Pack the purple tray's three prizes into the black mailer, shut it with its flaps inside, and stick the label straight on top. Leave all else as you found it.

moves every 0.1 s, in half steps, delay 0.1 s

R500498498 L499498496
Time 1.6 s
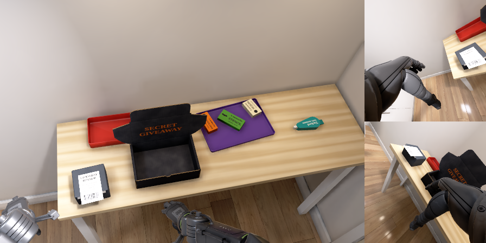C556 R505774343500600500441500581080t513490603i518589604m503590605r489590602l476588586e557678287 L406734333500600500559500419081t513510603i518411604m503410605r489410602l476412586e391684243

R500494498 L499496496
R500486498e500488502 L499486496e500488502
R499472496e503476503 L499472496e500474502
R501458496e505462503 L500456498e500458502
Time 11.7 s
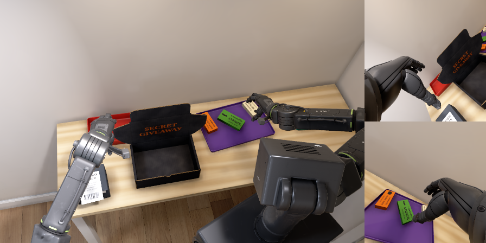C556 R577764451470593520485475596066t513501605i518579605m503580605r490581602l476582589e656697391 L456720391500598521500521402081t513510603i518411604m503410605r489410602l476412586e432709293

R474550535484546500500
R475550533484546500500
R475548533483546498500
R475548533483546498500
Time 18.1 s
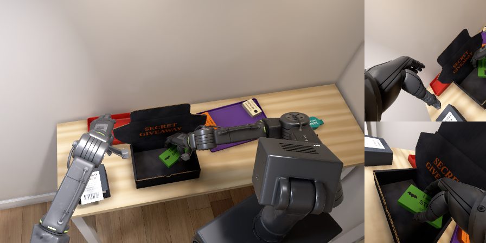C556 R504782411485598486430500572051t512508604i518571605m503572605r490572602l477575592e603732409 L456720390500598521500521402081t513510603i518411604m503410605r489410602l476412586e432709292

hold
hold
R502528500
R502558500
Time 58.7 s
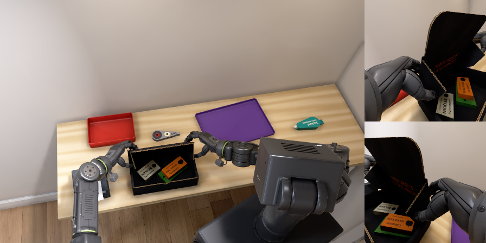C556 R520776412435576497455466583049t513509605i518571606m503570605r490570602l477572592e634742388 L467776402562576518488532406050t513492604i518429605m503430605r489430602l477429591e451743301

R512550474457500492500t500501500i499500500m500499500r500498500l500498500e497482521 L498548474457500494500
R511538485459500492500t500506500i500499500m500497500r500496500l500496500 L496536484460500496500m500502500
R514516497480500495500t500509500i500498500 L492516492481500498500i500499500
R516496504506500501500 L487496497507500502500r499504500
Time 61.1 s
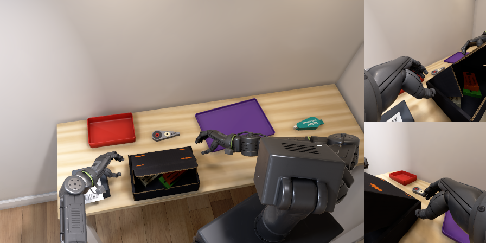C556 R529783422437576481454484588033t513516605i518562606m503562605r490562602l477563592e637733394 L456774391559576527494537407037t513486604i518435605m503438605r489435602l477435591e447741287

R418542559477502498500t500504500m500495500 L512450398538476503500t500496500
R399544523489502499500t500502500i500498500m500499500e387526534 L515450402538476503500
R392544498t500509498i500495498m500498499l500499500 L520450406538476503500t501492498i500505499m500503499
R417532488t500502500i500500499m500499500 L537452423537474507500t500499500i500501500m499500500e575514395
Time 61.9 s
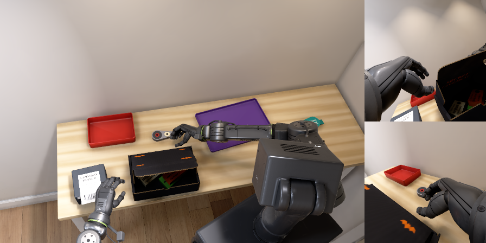C556 R505795432438572469455500589026t513521605i518559605m503559605r490559602l477561592e610736405 L464758365538560570514571431027t513480604i518441605m503440605r489440602l477438591e464743247

L626454510526470520500
L626464516521472526500e513524517
L625474521516474531500e502532543
L624488527509478535500e519552559
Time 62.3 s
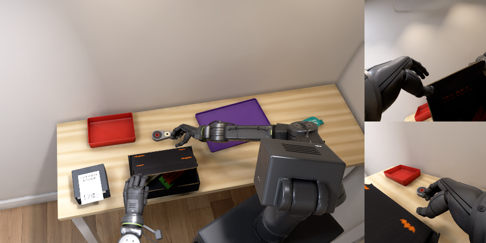C556 R505795432438572469455500589026t513520605i518559605m503559605r490559602l477561592e610737405 L484750367517552583515582445028t513481604i518440605m503440605r489440602l477438591e471746244

L625498531505480538500e550568568
L626504535506480540500e581576569
L620504534505482538500e598570564
L588502523503488528500e576548547
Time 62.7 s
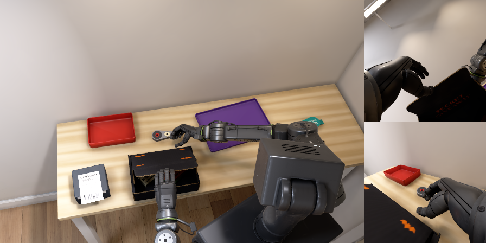C556 R505795432438572469455500589026t513520605i518559605m503559605r490559602l477561592e610737405 L504749372494550587505587451028t513481604i518440605m503440605r489440602l477438591e478757254

L548500513
hold
hold
hold
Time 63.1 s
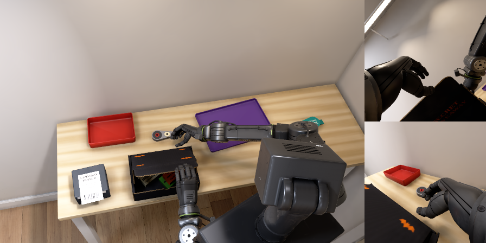C556 R505795432438572469455500589026t513520605i518559605m503559605r490559602l477561592e610737405 L514749376483547587496587452028t513481604i518440605m503440605r489440602l477438591e487763260

hold
hold
hold
R501498498
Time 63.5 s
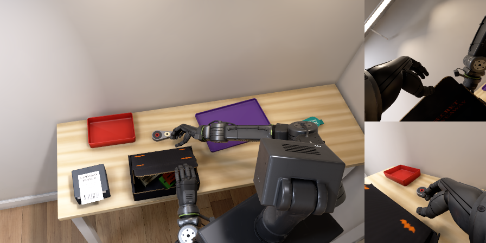C556 R505795432438572469455500589026t513520605i518559605m503559605r490559602l477561592e610737405 L514749376484547587496587452028t513481604i518440605m503440605r489440602l477438591e487763260

hold
hold
R501498494 L498510509511496501500
R500498490500498500500 L497522519517494504500
R501498485 L497528528517496504500
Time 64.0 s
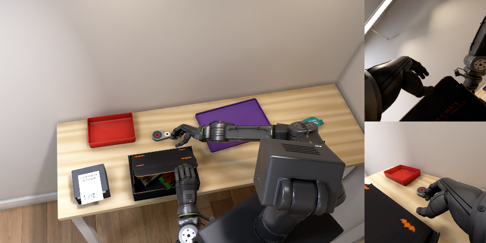C556 R505795431438572469455500589026t513520605i518559605m503559605r490559602l477561592e610737405 L514750377483545588497589454028t513481604i518440605m503440605r489440602l477438591e488763260

R501498485 L497528528
R499498486500498500500 L497526528
R499498486 L496526524
R499500488500498500500t500499500 L496518516
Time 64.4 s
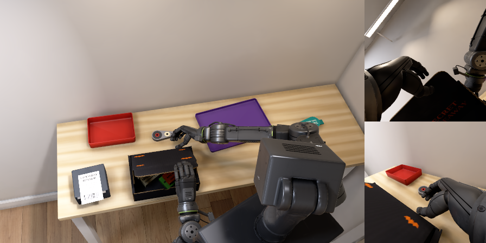C556 R505794430438572468454500589025t513521605i518559605m503559605r490559602l477561592e611737404 L513755382481539590496591459028t513481604i518440605m503440605r489440602l477438591e490765263

hold
hold
hold
hold
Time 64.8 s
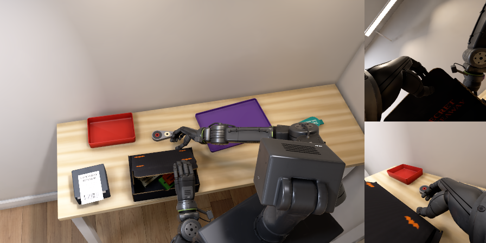C556 R505795429438572468454500589026t513521605i518559605m503559605r490559602l477561592e611737404 L513756384481539590496591459028t513481604i518440605m503440605r489440602l477438591e490765265

hold
Rt500498500
R499498496
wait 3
Lt500498500i500502500m500503500r500502500l500503500
Lt500495500i500504500m500505500r500505500l500505500
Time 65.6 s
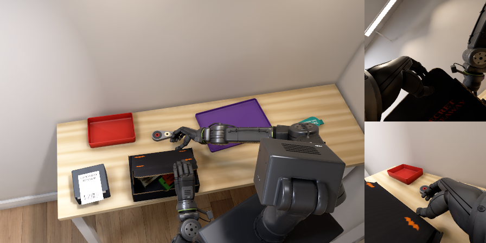C556 R505795428438572468454500589027t512519605i518559605m503559605r490559602l477561592e611738404 L513756384481540590496591459028t513481604i518440605m503440605r489440602l477438591e490765265

Rt500500499 Li500505500l500505500
Lt500496500i500505500m500505500r500505500l500505500
Lt500496500i500505500m500505500r500505500l500505500
Li500505500m500505500r500505500l500505500
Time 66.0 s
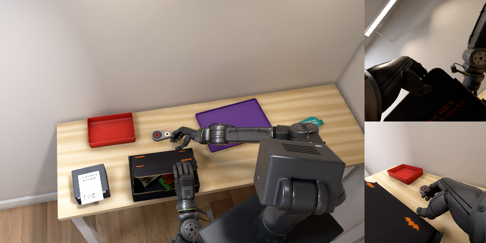C556 R505795428438572468454500589026t513520604i518559605m503559605r490559602l477561592e611738404 L513756384481540590496591459017t513475604i518446605m504446605r489446602l477445591e490765265

Rt500499501 Lt500496500i500505500m500505500r500505500l500505500
Lt500496500i500505500m500505500r500505500l500505500
Lt500496500i500505500m500505500r500505500l500505500
Lt500495500i500505500m500505500r500505500l500505500
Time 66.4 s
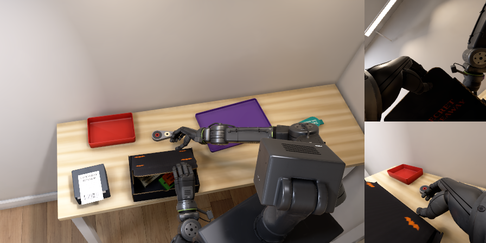C556 R505795428438572468454500589027t512520604i518559605m503559605r490559602l477561592e611738404 L513756384481540590496591459006t513471605i518452605m504453605r489452602l477451592e490765265

Lt500495500i500505500m500505500r500505500l500504500
Lt500498500m500502500r500504500l500503500
Rt500501500 Lt500492497i499505498m500501499r500505500l501504500
Lt501483493i499509495m500503497
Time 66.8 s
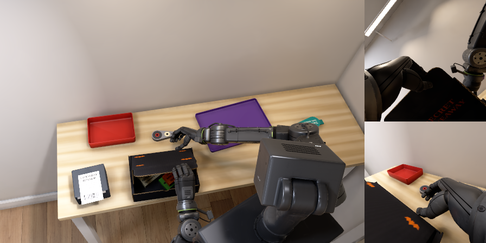C556 R505794428438572468454500589027t512520605i518559605m503559605r490559602l477561592e611738404 L513756383481540590496591459002t513470605i518455606m503457606r489458602l476456592e490765265

L498500499502500500500t502478490i499510495m500504497r501504498
L498502500513500503500r501505498
L498506500526500506500i499510496m501505498l501503499
L499508502537500507500
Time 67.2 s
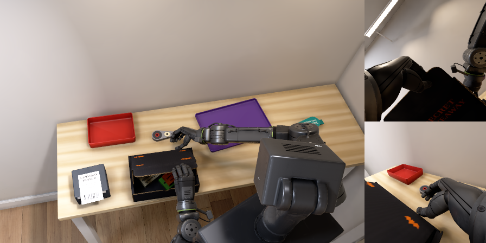C556 R505795428438572468454500589025t513521604i518559605m503559605r490559602l477561592e611738404 L513757384481537591495592462000t513468604i517456605m503457604r489459603l476457592e489765266

Rt500499500 L499510502543500508500
L498514507545500507500m500504498
Rt501496500 L498522509543500508500
L498532515539502507500
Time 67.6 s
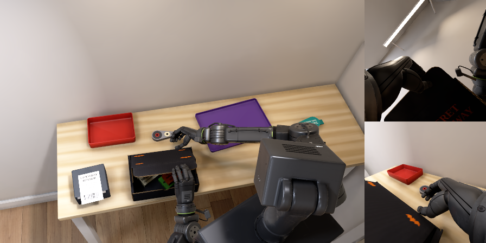C556 R505794428438572468454500589022t512524604i518559605m503559605r490559602l477561592e611737404 L512758384479514597490598484000t513468604i516457605m504458605r489459603l476456593e482764272

Rt501493501 L497540519534502504500r502506497
Rt502490502 L495546522526502504500
Rt502488502 L495546522519502502500t502483493i501512495m500506497r502507496l503504498
Rt502486502 L498534517511502501500
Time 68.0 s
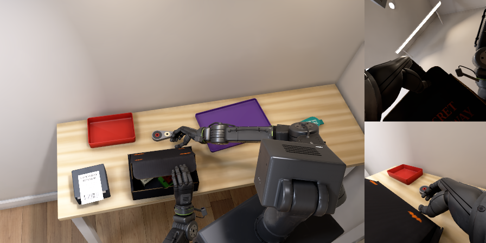C556 R505794429439572468453500588020t512526603i518559605m503559605r490559602l477561592e611737404 L512763386479495598486599503000t513466603i516455606m504456605r489458603l477458592e482765281

Rt502487501 L499520511r501506497l499500500
Rt502488501 Lm500505498r501504498l499499501
hold
Rt502488501
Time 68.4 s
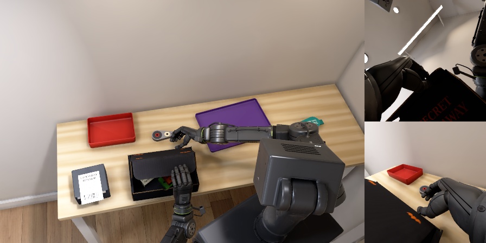C556 R505794429439572468453500588024t512522604i518559605m503559605r490559602l477561592e611737404 L512766388480490598486599507000t514467604i519455606m503457605r489460602l477459592e483766285

hold
Rt502487501 Le516504496
L501502504e544512479
Rt503487501 Le572518468
Le592518463
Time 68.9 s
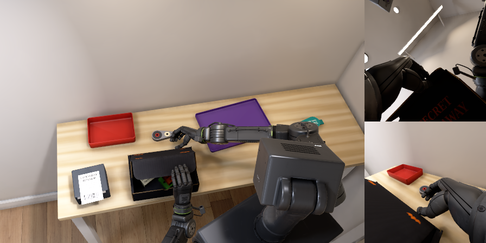C556 R505794429439572468453500588025t512521605i518559605m503559605r490559602l477561592e611737404 L512765388480490598486599507000t514467604i519455606m503457605r490460602l477459592e485766284

Rt503487500 Le601514467
L500506502498498499500e605510474
Le607506482
L498508500t500484494i498510496m501505498r501503499l500501500e604500489
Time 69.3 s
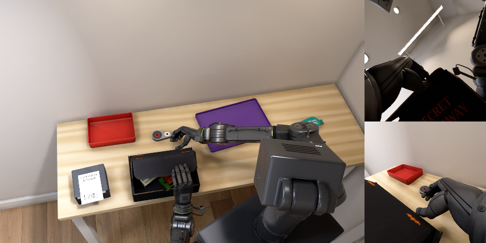C556 R505794429439572468453500588027t513519605i518559605m503559605r490559602l477561592e611737404 L512765388480490597486599507000t514467604i519455606m503456605r490460602l477459592e500769278

L497514497496500499500t500493498i499504498m500502499r500501499e579498493
Rt501490500 L496526493493500498500t500501500i501500500m499500500r500500499l500499500
L497534495489500499500i501499500m500499500r500499500l500498500
Rt500492500 L496538499487500497500t500502500i501499500r500499500l500497500
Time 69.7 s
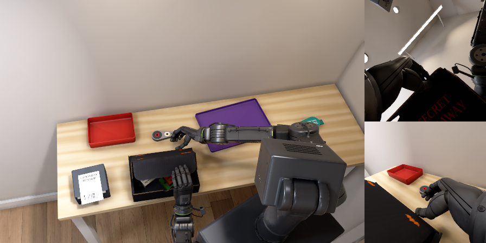C556 R505794429438572468453500588028t514518604i518559605m503559605r490559602l477561592e611737404 L512767387480491598486599506004t514469604i519453606m502454606r489458602l477459592e513769276

Rt499492501 L495534505485498498500t500501499i500500499m501500499r500499500l500497500
L496530507483498496500t500502499i500498499m500499498r500497499l500496500
Rt499493501 L494526510480498495500t499507499i500492498m500493498r500488499l499484500
Rt499494500 L495522512480500495500t498510499i499490498m501490498r501485499l499487500
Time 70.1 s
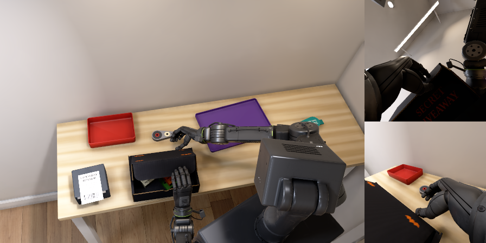C556 R505794429439572468453500588029t514517605i518559605m503559605r490559602l477561592e611737404 L511773388479499598487599499017t514475604i519446606m502446607r489454602l477454592e514769276

Rt499495500 L495516512480500495500t498510500i499492498m501492498r501491500l500488500
L496508507481500497500t499503500i498496498m501496498r500494500l500493500
Rt498496500 L502496485478500495500t500498500i498500499m501500499
L508482459476500496500i498503500m501502500
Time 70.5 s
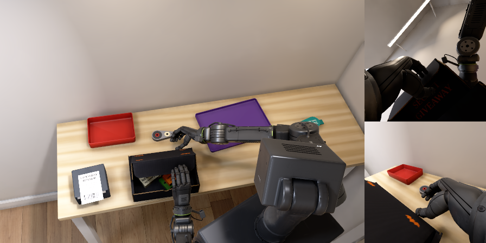C556 R505794429439572468453500588029t513517605i518559605m503559605r490559602l477561592e611737404 L511775389480510597490599488036t513484604i518435604m503435604r490441602l477439592e515769275

Rt498497500 L513472435474500494500i499504500m501504500
L516466422476500496500i500505500m501505500
Rt499498500 L518450432475496500500i500505501m500505501
L520430448477490508500
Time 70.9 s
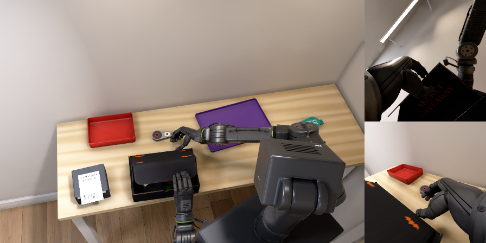C556 R505794428439572468453500589030t512516605i518559605m503559605r490559602l477561592e611737404 L513771380480524595493596474030t513481604i517438604m504439604r489440602l477438592e518765262

Rt500500499 L520410472475484516500i501502501m499501501
Rt500501500 L520398491475480525500
Rt500502500 L512408507471486517500
Rt501502500 L505430519468496506500
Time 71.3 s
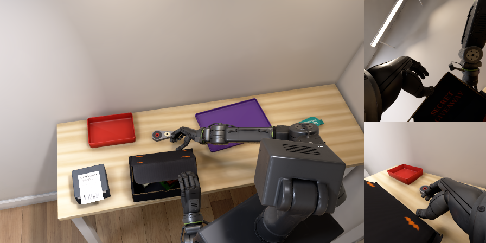C556 R505794428438572468454500589029t512517605i518559605m503559605r490559602l477561592e611737404 L516757375469536588487590459028t513481604i518441605m503441605r489440602l477438592e528759253

Rt501503500 L495456528465506492500
L492474533463512484500e480528552
L490482533460514481500e456540564
L488488534460514479500e439546577
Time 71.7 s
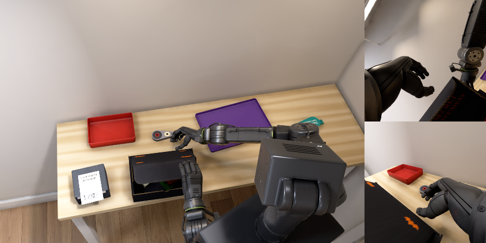C556 R505795428438572468454500589026t512520605i518559605m503559605r490559602l477561592e611738404 L516751380474554580488581442028t513481604i518441605m503440605r489440602l477438592e534760258

L488490534458514480500e430544592
L488490536460516479500e423540604
L489490538458516480500e417532615
L489490538458516480500e413522623
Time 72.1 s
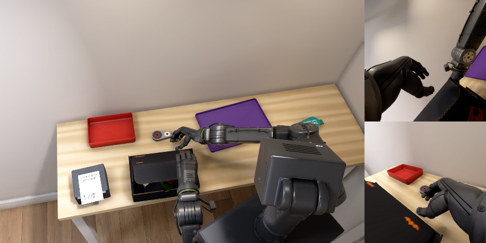C556 R505795428438572468454500589026t513520605i518559605m503559605r490559602l477561592e611738404 L515750386487573567491566425028t513481604i518441605m503440605r489440602l477438592e523767272

L489490538458516480500e411510625
L488490536460514481500e412498621
L490492525470510487500e434492591
L495494514482506492500
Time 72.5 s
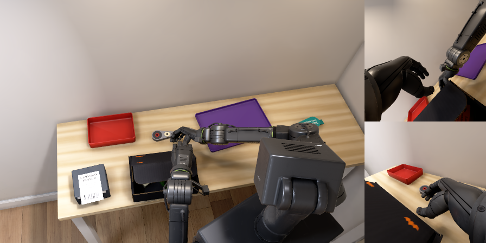C556 R505795428438572468454500589026t513520605i518559605m503559605r490559602l477561592e611738404 L513749393502588548491548413028t513481604i518441605m503440605r489440602l477438592e509769292

L499496502
hold
hold
hold
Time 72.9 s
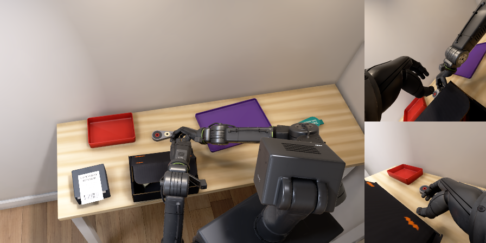C556 R505794428438572468454500589026t513520605i518559605m503559605r490559602l477561592e611738404 L513749394505590543490543410028t513481604i518441605m503440605r489440602l477438592e504769299

R502498493 L500510492500502500500t500505501i500494500m500495500r500495500l500495500e481500488
R505498488500504500500 L501522485t500511501i500489500m500489500r500489500l500490500e461500475
R509498485 L503532479498504500500t500513500i500487500m500487500r500487500l500488499e444500464
R509498485500506500500 L502536477498504500500e439498463
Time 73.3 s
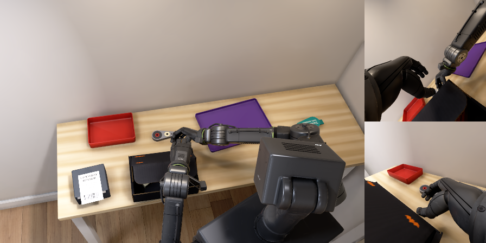C556 R506794428438572468454500589026t513520605i518559605m503559605r490559602l477561592e612738403 L513751393505590543490543410043t513488605i518433605m503433606r489432602l477430592e502769297

L504542476496504501500e439494463
L502548477494504501500e446492464
L504554476492502500500e462494464
Rt500499500 L504558476490502500500e482498467
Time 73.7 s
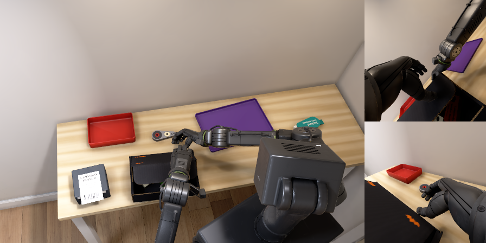C556 R507794426438572470456500590026t513521605i518559605m503559605r490559602l477561592e613740401 L514758389505591541487541410055t513494604i518427605m503427605r489426602l477425591e492768291

L503560479486500501500
L502558483486500501500
L502554491494500501500
L500550498506500499500
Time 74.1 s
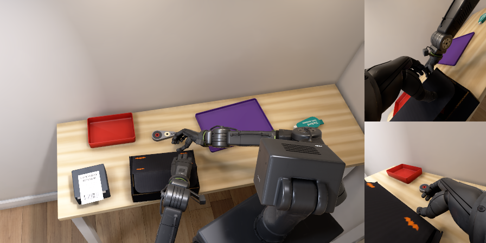C556 R507794426438572470456500590025t513521604i518559605m503559605r490559602l477561592e613740401 L514768386505594534487534407056t513495604i518427605m503427605r489426602l477425591e490768286

Rt500498500 L499546504512500499500
L496542509514500499500t499500501
L495536514
L496532516510500498500t499498501
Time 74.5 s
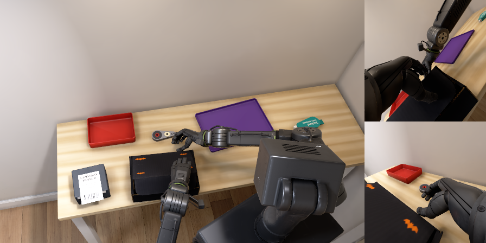C556 R507794426438572470456500590025t512521604i518559605m503559605r490559602l477561592e613740402 L514775387505592539487539409059t513498604i518427605m503427605r489426602l477425591e491768281

L497530511512500497500t498496500
L497530505518500498500t498495500
L499528494516500498500t498494500
Rt500497500 L499526488t498493500
